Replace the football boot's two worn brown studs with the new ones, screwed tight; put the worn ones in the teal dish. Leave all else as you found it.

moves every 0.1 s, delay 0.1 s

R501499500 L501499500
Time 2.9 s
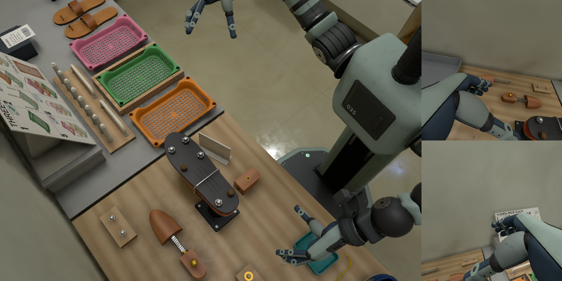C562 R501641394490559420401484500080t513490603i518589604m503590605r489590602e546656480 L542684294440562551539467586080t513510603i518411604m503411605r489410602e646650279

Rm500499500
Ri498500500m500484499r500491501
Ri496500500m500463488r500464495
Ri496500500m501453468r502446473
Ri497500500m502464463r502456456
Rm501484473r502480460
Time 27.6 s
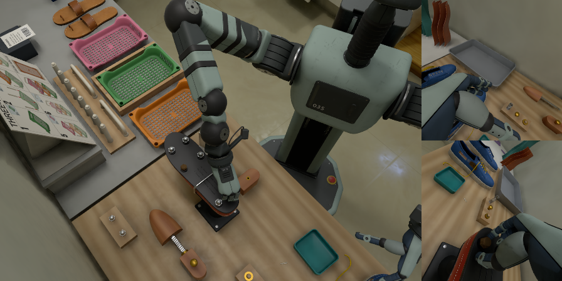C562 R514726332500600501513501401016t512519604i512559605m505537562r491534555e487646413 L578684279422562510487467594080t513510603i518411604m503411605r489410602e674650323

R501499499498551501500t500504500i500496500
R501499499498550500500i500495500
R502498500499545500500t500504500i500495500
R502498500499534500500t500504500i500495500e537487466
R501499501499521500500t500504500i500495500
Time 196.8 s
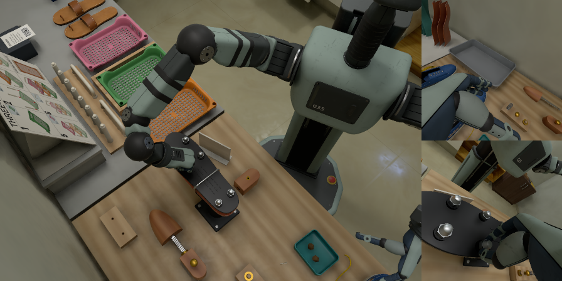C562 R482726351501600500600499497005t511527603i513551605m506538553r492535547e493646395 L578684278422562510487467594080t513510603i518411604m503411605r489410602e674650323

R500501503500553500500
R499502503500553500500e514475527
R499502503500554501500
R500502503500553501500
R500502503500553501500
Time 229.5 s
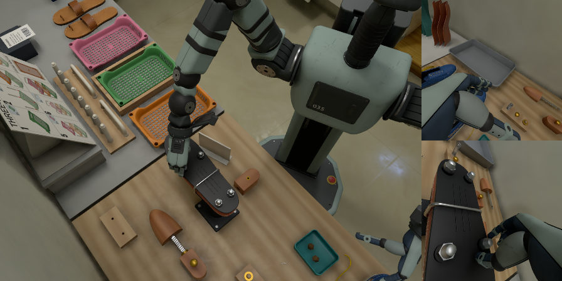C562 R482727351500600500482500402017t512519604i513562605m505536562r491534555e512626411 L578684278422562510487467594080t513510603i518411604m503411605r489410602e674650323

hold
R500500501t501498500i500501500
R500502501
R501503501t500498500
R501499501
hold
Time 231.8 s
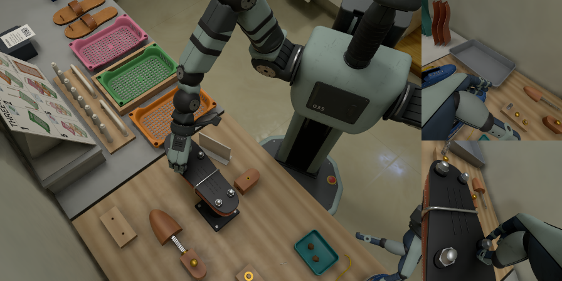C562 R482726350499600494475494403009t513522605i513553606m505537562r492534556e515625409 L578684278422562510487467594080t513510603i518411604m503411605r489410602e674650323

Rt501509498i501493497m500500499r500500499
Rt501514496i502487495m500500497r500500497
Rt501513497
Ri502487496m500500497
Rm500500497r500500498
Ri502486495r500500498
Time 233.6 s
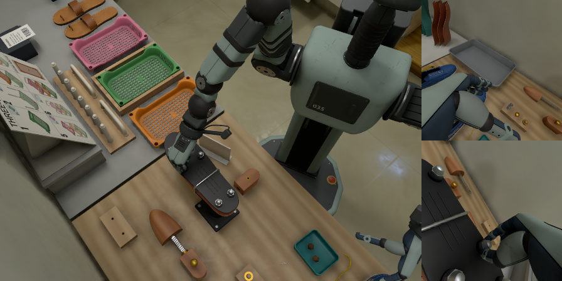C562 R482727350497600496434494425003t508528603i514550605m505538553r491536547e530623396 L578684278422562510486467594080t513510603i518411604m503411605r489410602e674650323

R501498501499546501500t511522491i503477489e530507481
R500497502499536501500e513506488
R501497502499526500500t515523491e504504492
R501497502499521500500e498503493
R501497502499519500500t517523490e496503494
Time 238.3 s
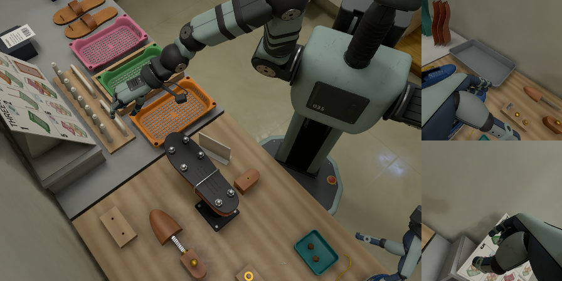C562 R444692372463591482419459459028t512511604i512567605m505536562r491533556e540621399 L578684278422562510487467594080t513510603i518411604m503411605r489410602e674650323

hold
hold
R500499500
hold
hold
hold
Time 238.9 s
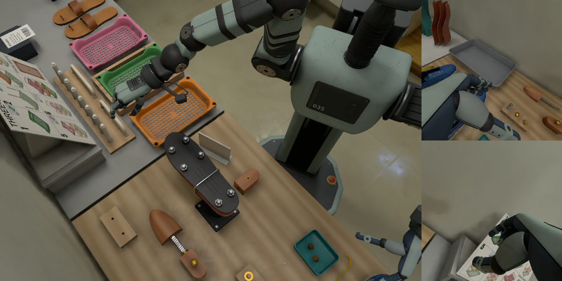C562 R444691372463591481419458459028t512511604i512567605m505536562r491533556e540621399 L578684278422562510487467594080t513510603i518411604m503411605r489410602e674650323

hold
hold
hold
hold
hold
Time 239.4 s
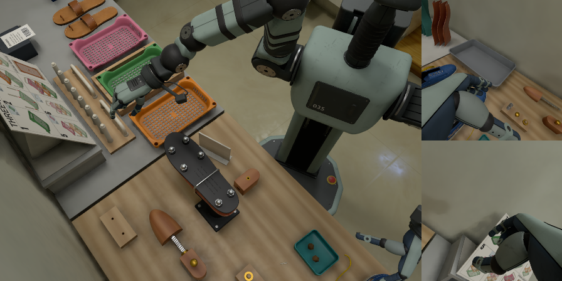C562 R444691372463591481419459459028t512511604i512567605m505536562r491533556e540621399 L578684278422562510487467594080t513510603i518411604m503411605r489410602e674650323

hold
hold
hold
hold
hold
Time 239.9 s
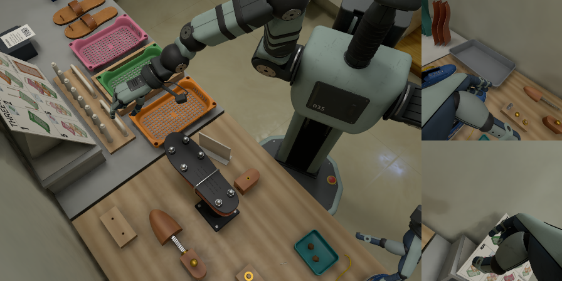C562 R444691372463591481419459459028t512511604i512567605m505536562r491533556e540621399 L578684278422562510487467594080t513510603i518411604m503411605r489410602e674650323

done
